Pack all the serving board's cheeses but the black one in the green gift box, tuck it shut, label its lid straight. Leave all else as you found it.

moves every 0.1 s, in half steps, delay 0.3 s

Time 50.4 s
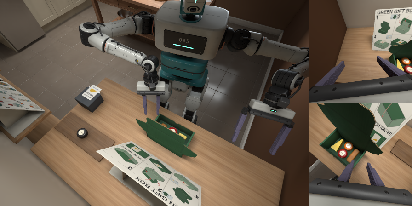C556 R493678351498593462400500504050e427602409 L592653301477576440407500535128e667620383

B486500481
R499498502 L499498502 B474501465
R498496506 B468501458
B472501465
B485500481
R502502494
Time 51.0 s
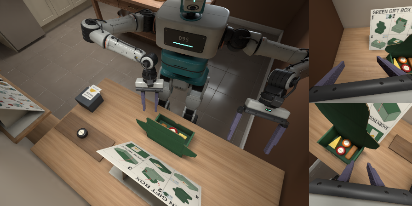C556 R488678362496593463401500511050e428602429 L584654304473577442409500542128e664620381

R500504494
L501502498
hold
hold
hold
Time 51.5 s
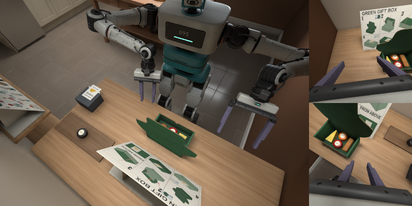C556 R486678370494593463401500516050e428602436 L579654308470577443412500547128e663620381

R487488478496476499495 L482504491501524498481
R474476456491450495489 L464508482501548496460
R465470446488438493500 L453510478501560496460
R464468443488434493485 L453512478501564498460
R466468444487432495500 L455512477499564497463
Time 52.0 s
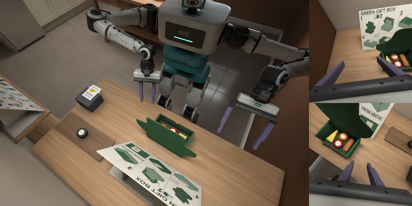C556 R484676367499592461400501504050e425603441 L576654307464577447418501557127e662622379

R467468447485432494500 L457510477500562496500
R465468446485432494500e499544491 L457512479500564496479
R462466447487430495500e512548468 L457514479500566496500
R472480451487438495500 L458514480500568496497e401512433
R490506453491456496500 L459512478500570496500
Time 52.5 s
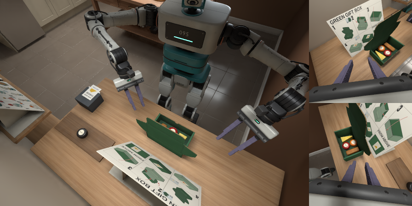C556 R475668353531586460417504445035e421612446 L564657301443579477464501593049e648634365

R502520467494476500500 L463512479500564496500
R504516484 L470514484500552496500
L475510486498542495500
L479510488497538497500
L476524491499530497500
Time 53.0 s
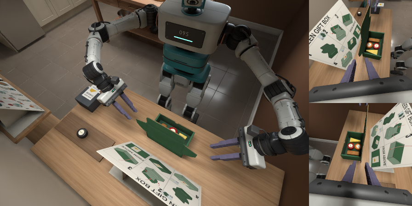C556 R471667341549582470447501415035e426618436 L553660296443580516527500596035e618632349

R498500499500500500500 L470536495499520497500
L480528497
L494512498499502497500
hold
hold
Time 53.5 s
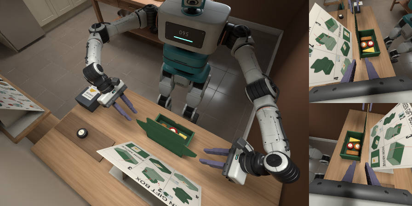C556 R470667341549582470447500415035e426618436 L545666294451581531553500585035e597623345

hold
hold
R508514495 L492512505
R517528489 L484526509
R519534488 L481534510
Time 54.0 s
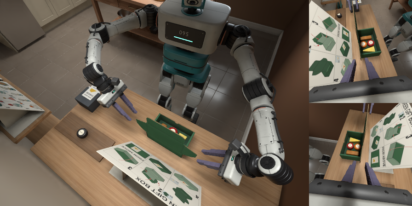C556 R470666341549582470447500415035e426618436 L545667294452582531553500585035e597623345

R519532488 L481534512
R519534488 L481532512
R519530488 L483530511
R511518493 L489518507
L497506503
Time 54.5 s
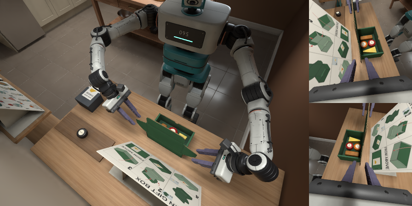C556 R475675338549582470447500415035e428622432 L540675297452582531553500585035e599631346

R500500500
R500500500500500500465 L500500500500500500465
hold
hold
hold
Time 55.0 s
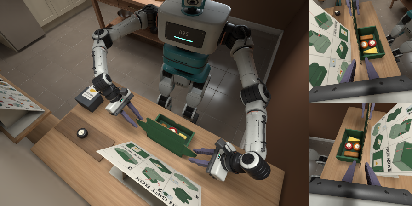C556 R477677337549582470447500415035e429624432 L539677298452582531553500585035e599633346

hold
hold
hold
hold
R504500506499518502500 L502500505500482500500
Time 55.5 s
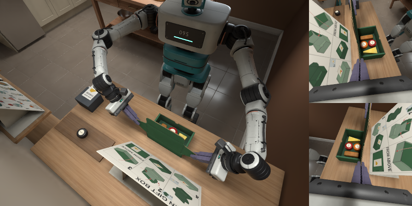C556 R477677337549582470447501415002e429624431 L539677298452582531554500584002e599633346

R508500512499536502500 L506500513500462500500e593546520
R515500516499546502500 L509500521500452500500
R518500515500552500500 L508500524500448500500
R518500513502554501500 L503500525501448498500
R520500514503554499500 L502500524503448499500
R522502510503554499500 L500500523503446499500
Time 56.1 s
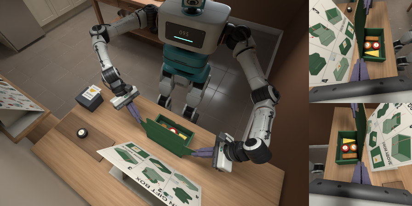C556 R479677340535582455422499438002e424620439 L540677302444582512522501597002e621643352

R522502509503552499500 L499500525503446499500
R523502507503552499500 L495500524503448499500
R522502504503554499500e536486451 L493500523503448499500
R523500500502554501500e548482441 L489500524503446499500
R522500498502554501500 L488500521503448499500
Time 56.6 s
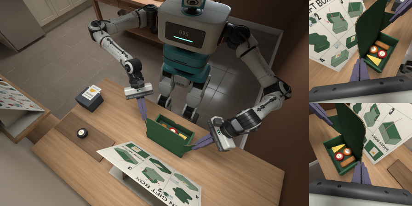C556 R485677343509582443401500484002e427615435 L540677308445582483471501596002e636645360

R523500496503554499500 L486502520503448499500
R521502495503554499500 L485502518503448499500
R519502494500550500500 L484502515502452501500
R517502494500542500500 L486502514499458502500
R513506499495528502500 L491504512496472505500
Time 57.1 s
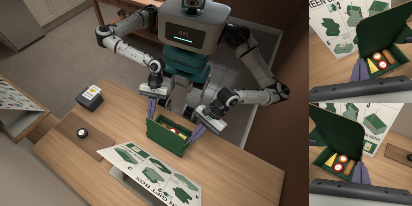C556 R492677342480582446407500536002e442613418 L537677314461582458427501568002e631648359

R511510506487514506500 L499510513488488508500
R508512512481504510500e514500492 L506512513483496511500
R508514514481502510500 L508514514482500513500
R507514511483500511500 L507514511483500511500
R505516510483500511500 L507514509483498511500
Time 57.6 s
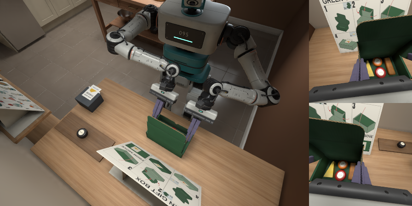C556 R495679343463575445417500556002e453614411 L535679317467575443414500550002e629653360

R505516510483500511500 L507516509482500513500
R507516511483502511500 L507516509482500513500
R507516511483502511500 L505516508483500511500
R505516508483500511500 L505516508483498511500
R503516508483500511500 L505516508483498511500
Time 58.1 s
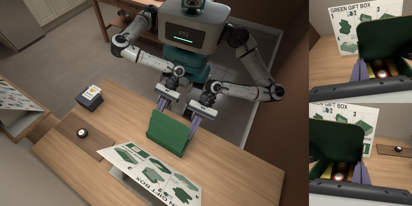C556 R497682345455558432417501556002e458618408 L537682320458558430414499551002e639657368

R503516508483502511500 L506518507483500511500
R503518508481502512500e536522490 L506518507482500513500e521506529
R503518508481500512500 L506518507482500513500
R504512506488500508500 L504512506489500507500
hold
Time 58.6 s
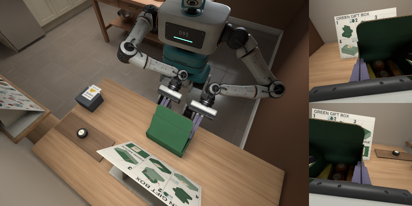C556 R498686347449539423417502555002e466624405 L538686322453538421414498551002e645661377

hold
L500500500500500500500
hold
hold
hold
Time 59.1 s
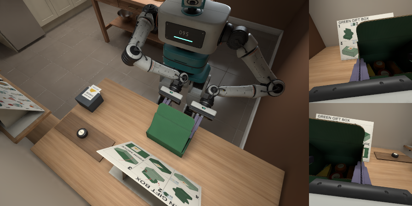C556 R499688348448532421417502555002e469627404 L539688322451532419414499551002e647662380

hold
L500500500500500500514
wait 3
L507498511502500501500
L519498529
L531490531504502495505
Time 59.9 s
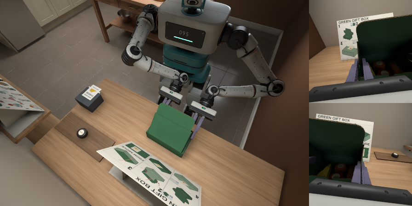C556 R499688348448532421417502555002e469627404 L539688322451532419414499551016e647662380

L542480518505504487500
L545470494505510474510
L544460469508518462500
L539454459513522456507
L522448465511526455500
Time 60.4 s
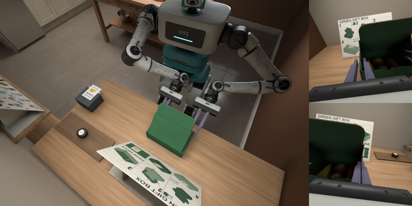C556 R499688348448532421417502555002e469627404 L547685328452538421415503553030e655649380

L505446476509532454500
L494444481511536449506
L489436483513542443500
L482434487512550440507
L471438493512554440500
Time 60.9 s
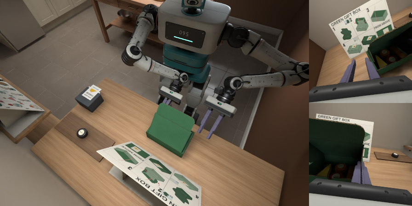C556 R499688348448532421417502555002e469627404 L553671318456563436438530573044e655633372

L451448501511554444503
L426466510508556452500
L407482518507556458503e367452445
L400490520507554464500e386432463
L408494523506548472500e402436478
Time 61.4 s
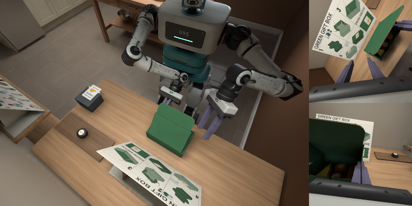C556 R499688348448532421417502555002e470627404 L544654317472588462499539592054e624630350

Re500498500 L423502529505538481500e420450491
L442510534503524486500e443464498
L464516540500512494500
L481520540500504500500
L495524535504500501500
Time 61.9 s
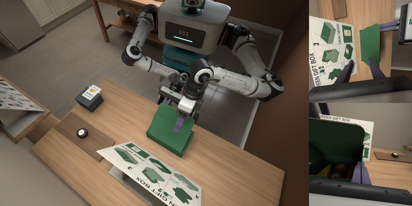C556 R499688348448532421417502555002e470627404 L520653324486596478549527583057e598615345

L506524528507500498500
L510526523508500497500
L511532521508500497500
L510538519508500497503
L508540514508500495503
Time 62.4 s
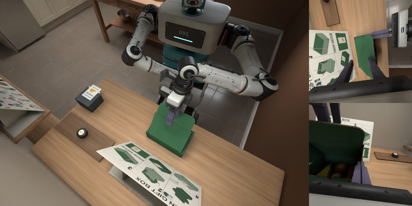C556 R499688348448532421417502555002e470627404 L518658333488597480552523582056e597618345

L505542510508500495503
L502542505508500495503
L500540500508500495503
L497540497508500497500
L497538492505500498500
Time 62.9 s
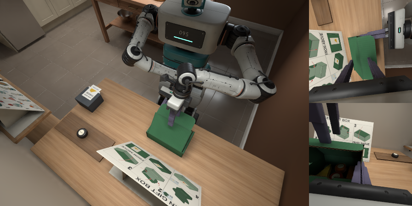C556 R499688348448531420417502555002e470627404 L519667336491599486552516584058e597622345

L493536489503500499496
L494530487
L494524487497500501494
L495518490
L497514492497500503494
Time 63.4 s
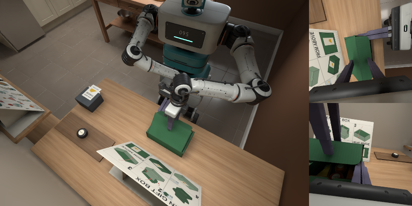C556 R499688348448532421417502555002e470627404 L518675334494599491553510584055e595626345

L498510495497500503500
L499510497497500501500
hold
hold
hold
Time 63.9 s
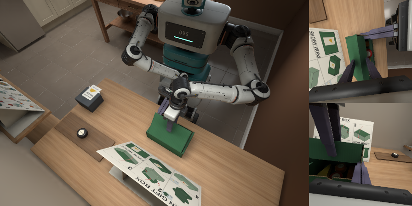C556 R499688348448532421417502555002e470627404 L517678333493599489553513584043e595627345

R500502500501500498514
hold
hold
hold
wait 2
R503498508
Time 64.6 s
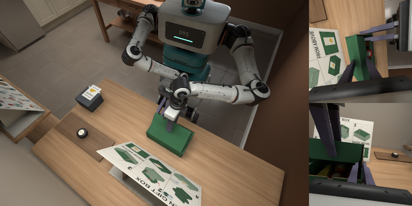C556 R499688348448533421417502555016e469627404 L517678333493599488553514584043e595627345

R516496525
R517494541
R498492551e500498500
R468492552503498508500e482476502
R432492545512492519500e458458510
R410492534520486531504e445444515
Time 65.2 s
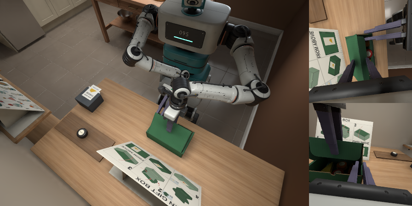C556 R501687355449533421417502555016e470627404 L517678333493599488553514584043e595627345

R406496522530480546500e452430518
R411500513536476557507e470424517 L502510501494498504500
R414500512539476560500e478424517 L507518505484498509500
R413498514539476560509 L507524509475500514500
R413498514540476558500e440460539 L509526510473500515500
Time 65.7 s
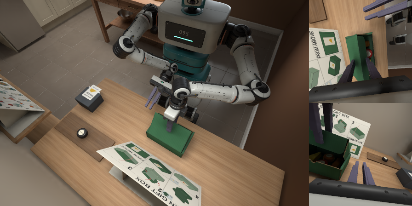C556 R481685365450533420414469541016e459611408 L517678333492599488553514584043e596627345

R412500518540476558503e381508572 L509528510475500516500
R404502528538474557500e351538610 L508530507475500516500
R400502537534474556500e354548642 L506532507473500515500
R402502549530478552500e373554666 L507532505475500516500
R406504561524482543500e401550683 L504528506482500513500
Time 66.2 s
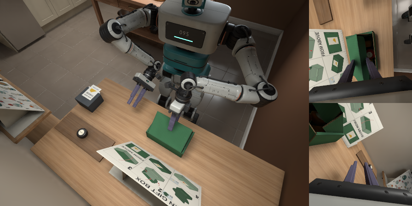C556 R457685370451536421441419500028e436606425 L519683336478591465549541577044e608633347

R411504571516488532500e430550700 L506520507497500501500
R419504578507492522503e459546709 L506514507512500492503
R425506585499496513500e495538712 L506506507523498485500
R432506590495498507500e526530707 L507500509529498481510
R433506592494500504500 L509498510532500478500
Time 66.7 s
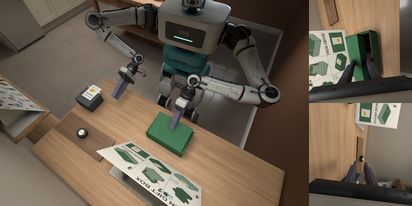C556 R432686386450535421478406472028e413619476 L520689338470583453544556570044e612637348

R435506593495502502500e569502667 L510500512534500479521e481492493
R439506588495502502500e565480621 L508496512530500482500e471482493
R445506578497500503500e550466577 L506498513527500485511e483484494
R466502545e527476536 L508502514522500487500
R488500515 L508504512515500489503
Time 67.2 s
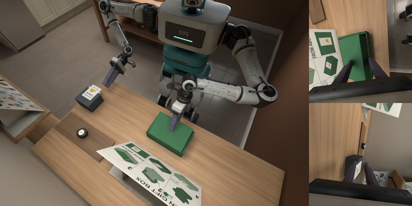C556 R414687411449530419484404475031e427621523 L522689340485596477551527581066e605632347

L508512514510500491500
L508520514508500495500
L507520509
L506520507
L505520504
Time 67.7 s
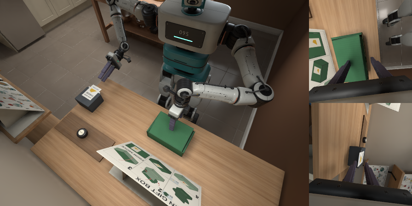C556 R408688419449528419485404476031e431618528 L524689344496600493553509584080e601632346

L503518503
L502516501
L502514501
L502510501
L502502501501498498492
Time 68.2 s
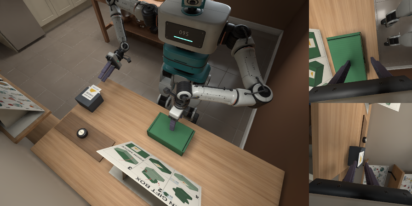C556 R409688419449528419485404476031e431618528 L525694345496600494553508584080e602634347

L499478497500496500500
L495452492501492503484
L488444481499474508500
L484456475499454513478
L483470472499444515500
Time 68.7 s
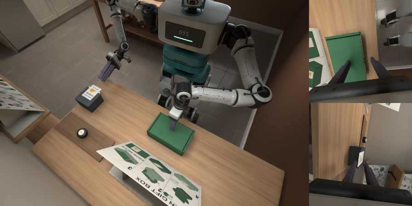C556 R409688419449528419485404476031e431618527 L524691344496600494552507585080e602632346

L481478471499442515495
L480482473498444516500
L482482474498444516494
L485482473500444517500
L483482472500444517494e498496499
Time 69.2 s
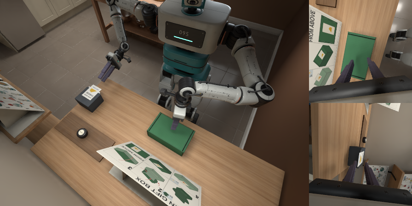C556 R409688419449528419485404476031e431618527 L520681338487599490508511599053e602631346

L483482472498442516500e496494499
L483482472498442516495
L485482473498444516500
L485482473499444515494
L485482473499444515500
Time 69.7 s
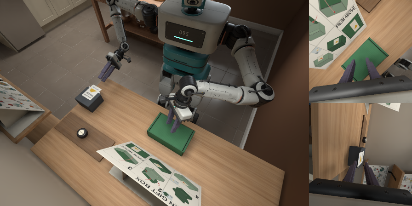C556 R409688419449528419485404476031e431618528 L515676330480596480454509588036e601630346

L487482473499448515500
L493490485498468510500
L498498495
L500500500
L500500500500500500500
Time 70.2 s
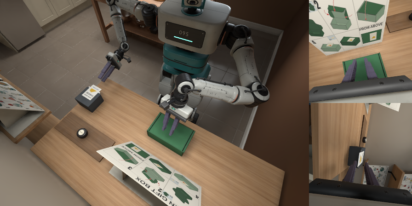C556 R409688419449528419485404476031e431618528 L511672323480593469416501555030e596631346

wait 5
R490512486492500505497
R480524473483500511500
R478526468483498511500
R482520470488500508500
R485512473494500504500
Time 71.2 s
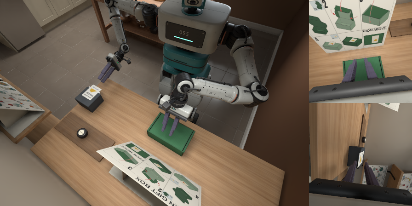C556 R407690416448521417489402483031e425621520 L511672323480593468415500553030e596631346

R486504475497500503500e491512473
R486502475497502501500e496510483
R487504478e497510486
R492502486500500500500
R497500497
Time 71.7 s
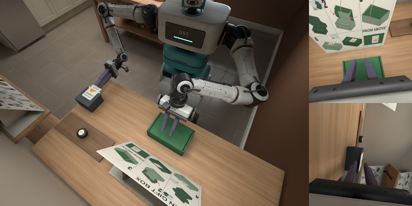C556 R402693408448512416494401490028e419626508 L511672323480593468415500553030e596631346

hold
R499500502500500500472
hold
hold
hold
hold
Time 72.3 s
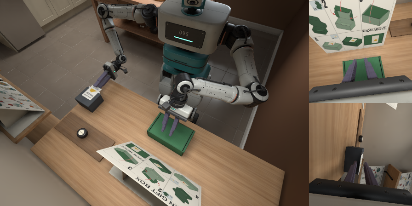C556 R401694407448512416494401490028e419626507 L511672323480593468415500553030e596631346

hold
hold
hold
hold
hold
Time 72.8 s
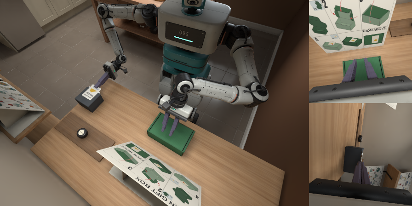C556 R401693407448511416494401490000e419626507 L511672323480593468415500553030e596631346

Re504502506
hold
hold
Re504502506
hold
Re505502504
